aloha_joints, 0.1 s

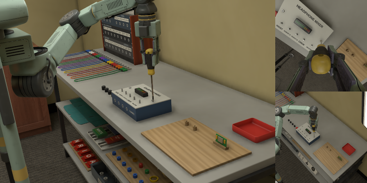R joints -47 110 67 104 64 106 -100, 653 -71 230, 0 0 -100, 58 -81 0, 30. Torso joints 609. Base. Camera -8 -1182 576, 44 83 -34, 86 -50 -8
[-0.825, 1.918, 1.173, 1.812, 1.120, 1.846, -1.744, 0.25, 0.609, 0.000, 0.000, 0.000]

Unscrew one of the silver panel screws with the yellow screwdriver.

[-0.811, 1.895, 1.157, 1.811, 1.138, 1.870, -1.258, 0.16, 0.610, 0.000, 0.000, 0.000]
